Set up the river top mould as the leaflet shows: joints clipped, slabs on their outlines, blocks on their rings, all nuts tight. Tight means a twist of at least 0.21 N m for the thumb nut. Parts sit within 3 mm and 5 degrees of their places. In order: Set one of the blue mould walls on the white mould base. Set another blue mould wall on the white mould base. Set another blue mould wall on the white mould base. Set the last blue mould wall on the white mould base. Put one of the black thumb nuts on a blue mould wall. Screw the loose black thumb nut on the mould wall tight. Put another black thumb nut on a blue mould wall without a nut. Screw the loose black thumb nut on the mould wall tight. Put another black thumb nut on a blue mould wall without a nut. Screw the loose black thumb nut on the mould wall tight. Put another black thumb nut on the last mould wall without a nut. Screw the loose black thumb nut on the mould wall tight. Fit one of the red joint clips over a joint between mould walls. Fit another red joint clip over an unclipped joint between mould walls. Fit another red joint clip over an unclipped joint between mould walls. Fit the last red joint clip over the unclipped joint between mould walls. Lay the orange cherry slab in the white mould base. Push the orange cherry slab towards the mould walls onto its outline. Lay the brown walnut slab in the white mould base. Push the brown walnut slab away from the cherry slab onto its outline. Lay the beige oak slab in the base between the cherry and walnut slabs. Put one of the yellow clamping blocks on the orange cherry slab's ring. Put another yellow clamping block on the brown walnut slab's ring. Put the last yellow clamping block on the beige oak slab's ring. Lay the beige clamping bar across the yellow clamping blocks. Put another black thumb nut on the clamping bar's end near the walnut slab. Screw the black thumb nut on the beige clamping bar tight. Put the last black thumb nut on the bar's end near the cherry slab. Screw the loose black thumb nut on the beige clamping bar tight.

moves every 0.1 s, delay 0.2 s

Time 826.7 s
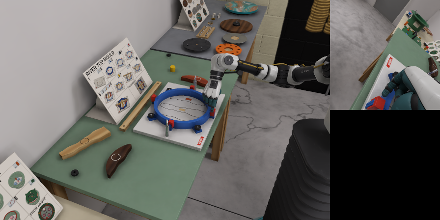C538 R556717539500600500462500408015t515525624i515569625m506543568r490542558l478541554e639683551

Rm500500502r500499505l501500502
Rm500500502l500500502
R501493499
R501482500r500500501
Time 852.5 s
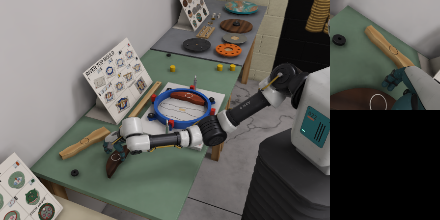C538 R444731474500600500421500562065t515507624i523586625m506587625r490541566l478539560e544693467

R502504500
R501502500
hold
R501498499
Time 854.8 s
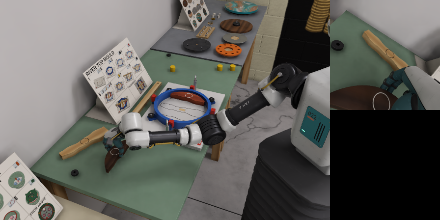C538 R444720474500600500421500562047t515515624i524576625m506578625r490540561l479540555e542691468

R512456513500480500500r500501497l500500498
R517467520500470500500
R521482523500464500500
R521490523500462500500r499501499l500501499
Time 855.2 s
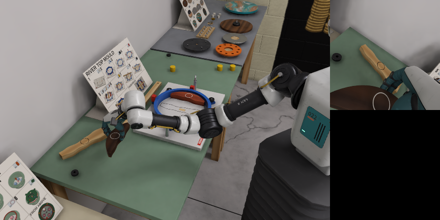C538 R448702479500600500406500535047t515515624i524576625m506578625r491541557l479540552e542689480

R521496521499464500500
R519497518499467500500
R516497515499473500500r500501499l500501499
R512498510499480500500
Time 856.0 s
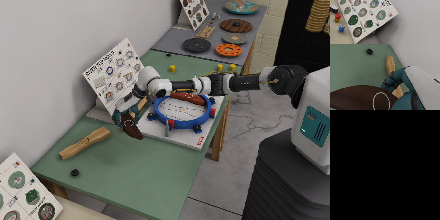C538 R458700490500600500403500475047t515515624i524576625m506578625r490543556l478542551e555674521

hold
B497501495
B487503482
B474507464
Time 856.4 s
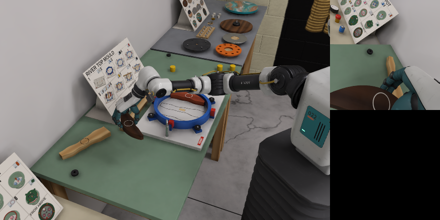C538 R459701492500600500403500476047t515515624i524576625m506578625r490543556l478542551e556674521

B463511449
B457513440
B456513440
B461511447
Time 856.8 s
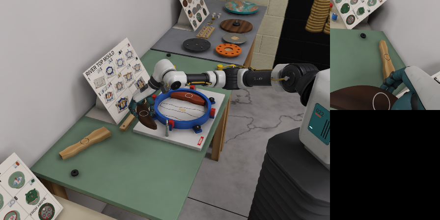C538 R483700515500600500401500489047t515515624i524576625m506578625r490543556l478542551e584673534

B472508461
B486505479
hold
hold
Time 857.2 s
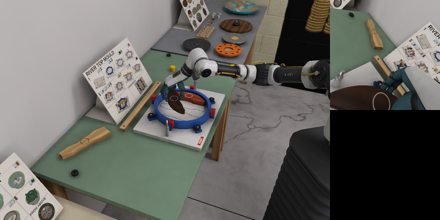C538 R509700534499600500400499501047t515515624i524575625m506578625r490543556l478542551e608675538

hold
hold
hold
hold
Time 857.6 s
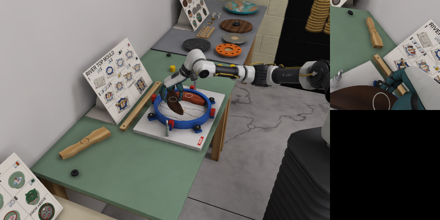C538 R506701533500600500400500501047t515515624i524575625m506578625r490543556l478542551e609674538

hold
Rt500527494m500486496
hold
hold
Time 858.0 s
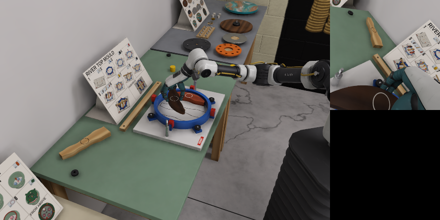C538 R507700533500600500400500501047t515515624i524575625m506578625r490543556l478542551e609674538

R498497503500492500500
R494497507500483500500
R492497511500472500500
R493499511500465500500
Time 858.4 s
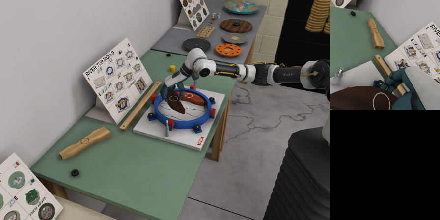C538 R506700535500600500400500490047t514515624i524575625m506578625r490543556l478542551e607673538

R502498508500461501500
R513499503500461501500
R525505499500462501500
R529515496500465501500
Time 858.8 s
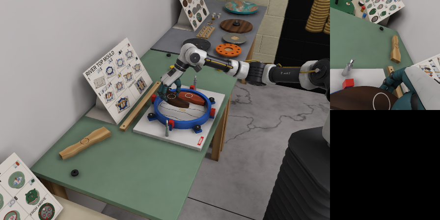C538 R505701538500600500417500444047t514515624i524575625m506578625r490543556l478542551e600670536

R522532496500477501500
R511545497500490500500
R504545498t503527494
R501534499
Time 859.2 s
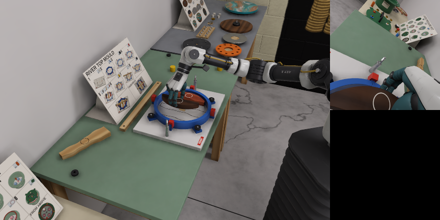C538 R513712537499600500440499420047t514515624i524575625m506578625r490543556l478542551e602671536

R501518499
hold
hold
hold
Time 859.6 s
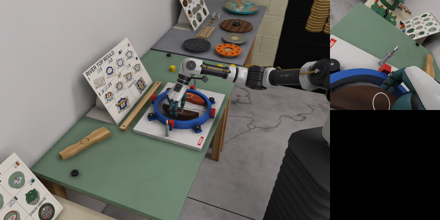C538 R513722537500600500440500420047t515515624i524575625m506578625r490543556l478542551e601675533

hold
hold
R501504499
R501511499500499500500
R501513499
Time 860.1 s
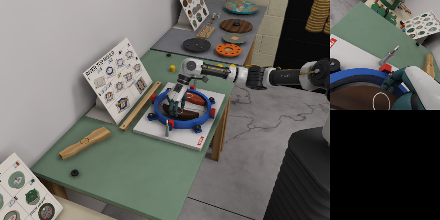C538 R513723537500600500440500420047t515515624i524575625m506578625r490543556l478542551e601675533

R501510499
hold
hold
hold
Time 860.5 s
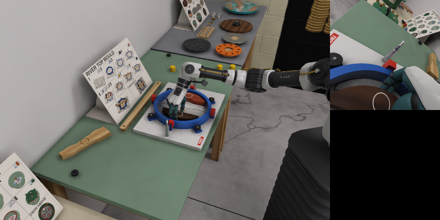C538 R513728537500600500440500420047t515515624i524575625m506578625r490543556l478542551e600677531

hold
R501499499t500514498i499493499m500493498
Rt500499500i500499500m500499500
Rt500498500i500502500m500502500
Rt500496500i500504500m500504500
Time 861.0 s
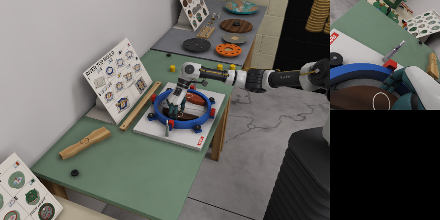C538 R513728537500600500440500420049t515513624i523576625m506579625r490543556l478542551e600677531

Rt500496500i500508500m500507500r500499502l500499501
Rm500505500r500497503l501498505
Rt500499500i500504500m500501500r500498506l500499503
Rt500501500r500499504l501498506
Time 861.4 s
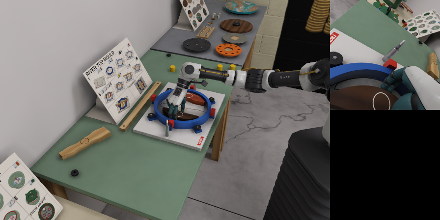C538 R513728537500600500440500420061t515509624i524584625m507585625r490540558l478541554e600677531

Rr500500503
R502498499r500500502
Rr500500502l500500502
Rr500500502
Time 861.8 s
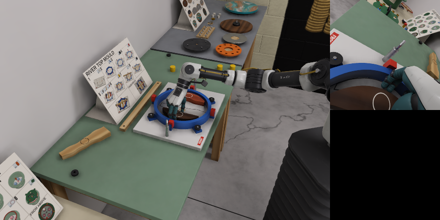C538 R513728537500600500440500420059t515510624i524584625m506584625r490540563l479539558e600677531

Rr500500502
Rr500500502
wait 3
R502497499
hold
hold
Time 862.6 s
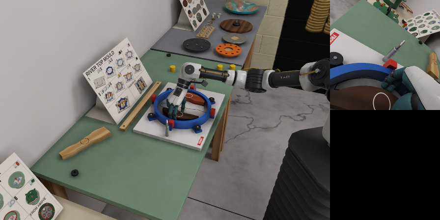C538 R513728537500600500440500420059t515510624i524584625m506584625r490540566l479539559e600677531

hold
R501490500
R503483501
R509482509500499500500
R517488517500498500500
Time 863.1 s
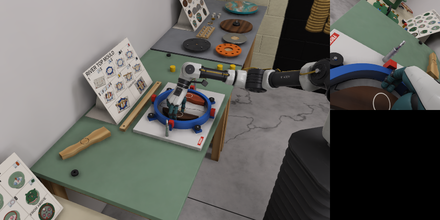C538 R513726537500600500440500420059t515510624i524584625m506584625r490540566l479539559e601676532

R523493525500497500500
R525497526500497500500
R525498527500497500500
R524499525500497500500
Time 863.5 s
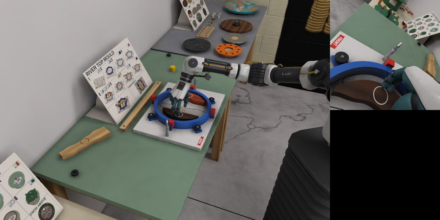C538 R519722545500600500443500418059t515510624i524584625m506584625r490540566l479539559e606670539

R517505517
R509512507
R501512497
R496505492
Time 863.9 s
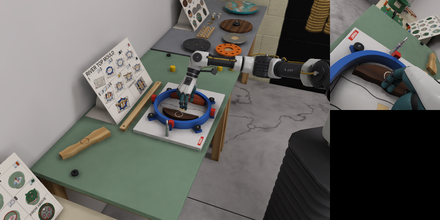C538 R527724553500600500446500416059t515510624i524584625m506584625r490540566l479539559e609667542

R494500489
R494498489
R494498489
R495498490
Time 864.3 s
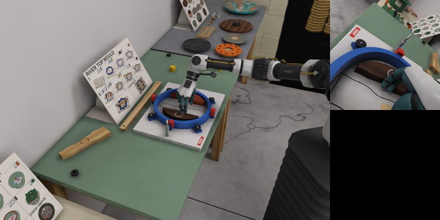C538 R525727551500600500446500416059t515510624i524584625m506583625r490540566l479539559e608670540

R497498493
Rm500501500
hold
hold
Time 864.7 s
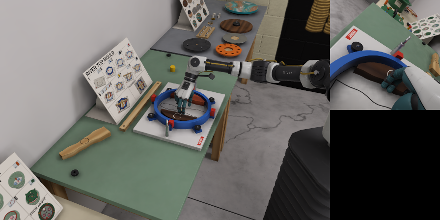C538 R523727548500600500446500416059t515510624i524584625m506583625r490540566l479539559e607671539

R499498496
R497498493
R495499491
R496498492
R498498495m499501500
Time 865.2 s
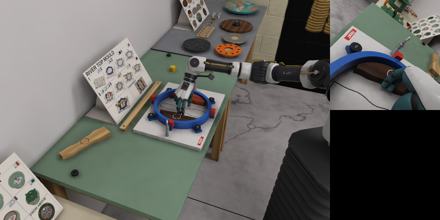C538 R522727547500600500445500416059t515510624i524584625m506583625r490540566l479539559e605672538

hold
Rm500501500
hold
hold
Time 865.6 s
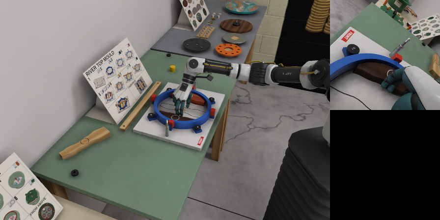C538 R521727546500600500446500416059t515510624i524584625m506584625r490540566l479539559e605673537

R503495501
R505491503
R505483504
R503479502m500499500
R502484500
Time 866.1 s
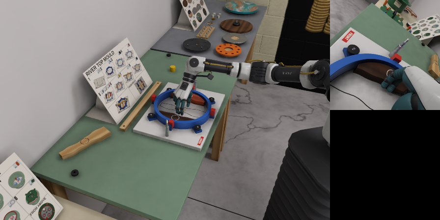C538 R522724547500600500446500416059t515510624i524584625m506584625r490540566l479539559e606671539

R501492498
hold
hold
hold
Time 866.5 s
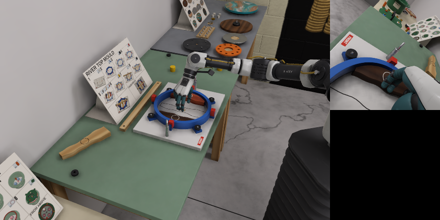C538 R522720547500600500446500416059t515510624i524584625m506583625r490540566l479539559e607669540

R502489499t500503500i500499500m500499500
R502478499t501511499i500495499m500495499r500501499l500500499
R502466499t500504500i500498500m500498500r500501500l501500500
R501462499t501512499i500493500m500493499r500500498l500500499
R501465499t500497501i500499501m500500501r500500501l500500501
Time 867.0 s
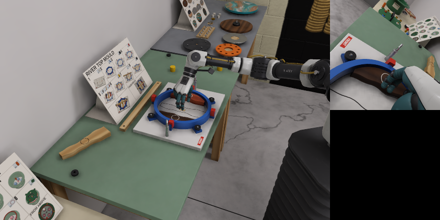C538 R522716547500600500446500416050t515516624i524581625m506581625r490540565l479539559e608665542

R501473499
R502484499i500502500
Rm500501500
hold
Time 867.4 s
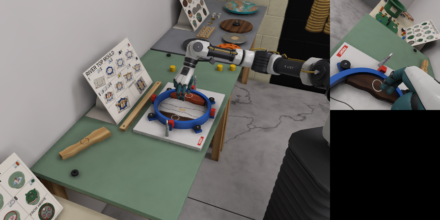C538 R522704547500600500446500416049t515515625i524579626m506580626r490540566l478539560e608660545

hold
B502500501
B506500503
B514501507
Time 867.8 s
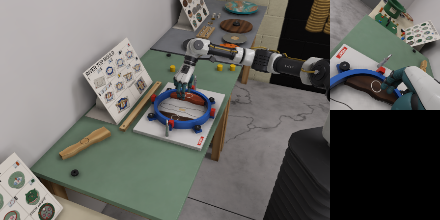C538 R522703547500600500446500416051t515514625i524580625m506580625r490541566l478539560e608660545

B521501511
B528502514
B535502517
B540502520
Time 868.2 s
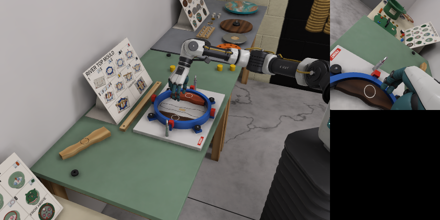C538 R511703541500600500448500415051t515514625i524580625m506580625r490541566l478539560e596660541

B545503523
B548503525
R500498498 B551503525
B551504526
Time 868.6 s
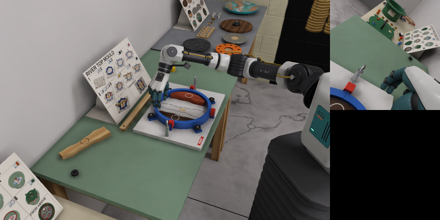C538 R486703526500600500454500411051t515514625i524580625m506580625r490541566l478539560e572660532

B552504526
B550503526
B549503524
B545503523
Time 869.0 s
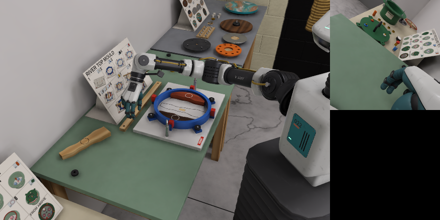C538 R455703504500600500461500408051t515514625i524580625m506580625r490541566l478539560e544660519

B541503521
B535502518
B530502515
B523501512
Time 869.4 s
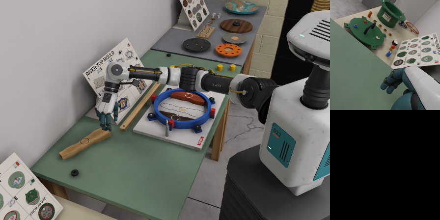C538 R434703488500600500467500406051t515514625i524580625m506580625r490541566l478539560e521660507

B516501508
B508500504
hold
R504497500500500501500
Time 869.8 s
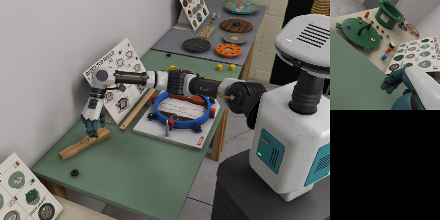C538 R428703482500600500469500405051t515514625i524580625m506580625r490541566l478539560e513660502

hold
R501499498
hold
hold
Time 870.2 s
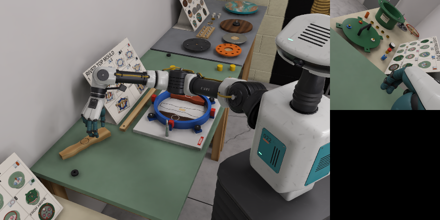C538 R429703482500600500469500405051t515514625i524580625m506580625r490541566l478539560e513660502

hold
hold
R494498504500508500500
R485498508500517500500
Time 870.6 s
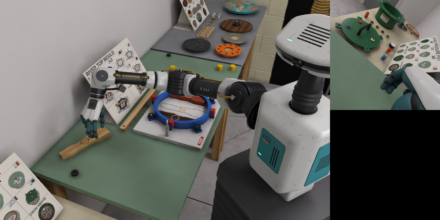C538 R428703482500600500469500405051t515514625i524580625m506580625r490541566l478539560e513660502

R474499514500527500500
R468499517500533500500
R463499519500538500500
R463498519501539500500
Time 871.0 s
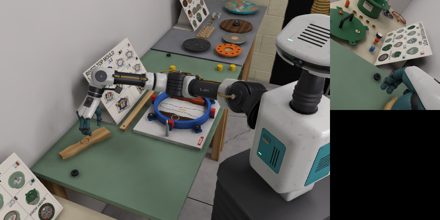C538 R419703487500600500441500419051t515514625i524580625m506580625r490541566l478539560e510662499

R467498518501539500500
R473498516501539501500
R481498514501539501500
R489498511501539501500
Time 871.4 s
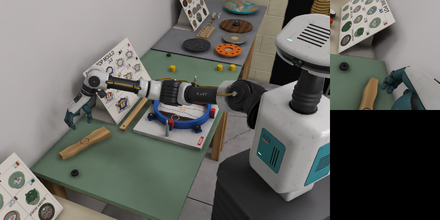C538 R406703495501600499408500461051t515514625i524580625m506580625r490541566l478539560e505667491

R498498509501539500500
R504499507501539500500
R508499505501539500500
R511502504501539500500
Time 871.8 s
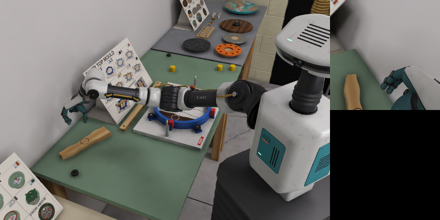C538 R403703499500600500402500519051t515514625i524580625m506580625r490541566l478539560e506672489

R513511503501538500500
R513522503501536499500
R509537501500525499500
R506546500500513499500
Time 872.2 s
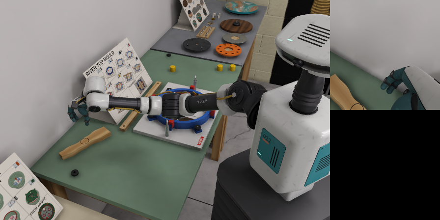C538 R407709501500600500423500563051t515514625i524580625m506580625r490541566l478539560e506679483

R504545500501505500500
R503533500
R502516499
R502505499
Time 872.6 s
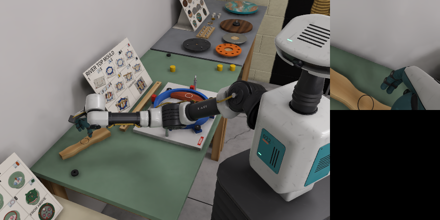C538 R408724501500600500428500569051t515514625i524580625m506580625r490541566l478539560e507685477

hold
hold
R501499499
R501501500
R501503499
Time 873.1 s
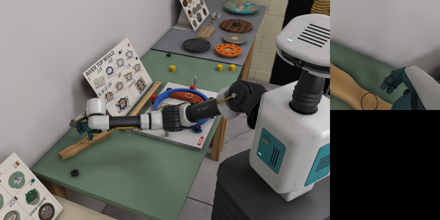C538 R408726501500600500428500569051t515514625i524580625m506580625r490541566l478539560e507685477

R501504499
R502504499
R502504499
R502504500
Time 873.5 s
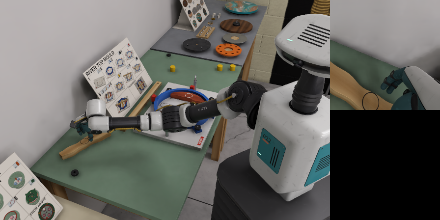C538 R408728501500600500428500569051t515514625i524580625m506580625r490541566l478539560e507686476

R501504499
R501503500
R501503499
R502503500
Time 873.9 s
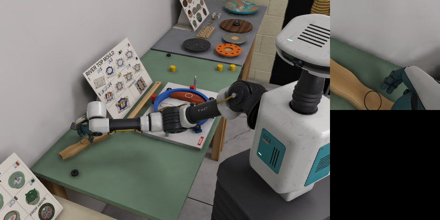C538 R408730501500600500427500569051t515514625i524580625m506580625r490541566l478539560e507686475

R502504499
R502504500
R502504499
R501502499
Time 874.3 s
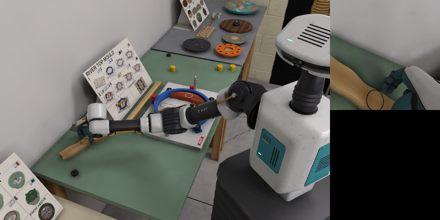C538 R408733501500600500427500569051t515514625i524580625m506580625r490541566l478539560e507687474

hold
hold
hold
Rt500506500i500495500m500495500
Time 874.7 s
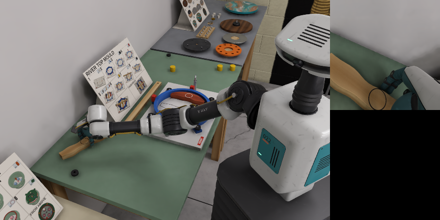C538 R408734501500600500428500569051t515514625i524580625m506580625r490541566l478539560e507687474

hold
Rt500506500i500495500m500495500
Rt500500499i500495500m500495500
Ri500495500m500495500
Ri500494500m500499500
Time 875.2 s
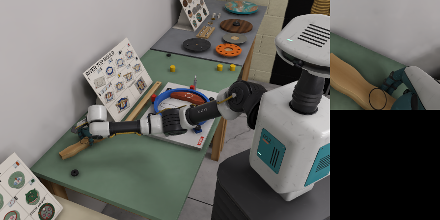C538 R408734501500600500428500569040t515519625i524574626m506574626r490541566l478539560e507687474

Rt500511499i500497500m500497499r500500499l500500499
Rt501522496i499495498m500494497r500500497l501500497
Rt502529493i499491497m500489496
Rt502526493i499489497m500488496r500500497
